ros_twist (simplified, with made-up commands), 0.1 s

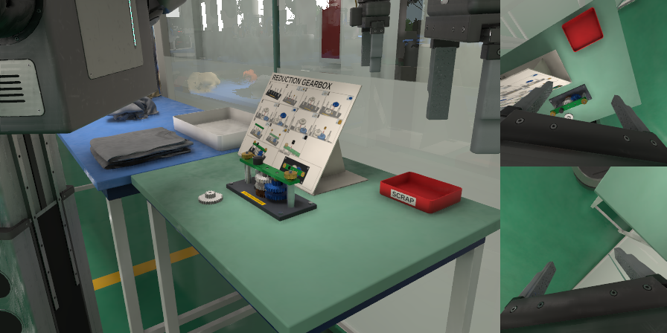R 581 -274 1126, 0 0 -100, 0 100 0, 110. L 584 245 1131, 0 0 -100, 0 -100 0, 110. Base. Camera 434 -659 1220, -12 93 -33, 99 11 -5

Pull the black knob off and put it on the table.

right_twist: {linear: {x: 0.005, y: 0.001, z: -0.003}, angular: {x: 0.00, y: 0.00, z: 0.00}}
right_gripper: {position: 0.110}
left_twist: {linear: {x: 0.000, y: 0.000, z: 0.000}, angular: {x: 0.00, y: 0.00, z: 0.00}}
left_gripper: {position: 0.110}
cmd_vel: {linear: {x: 0.000, y: 0.000}, angular: {z: 0.60}}
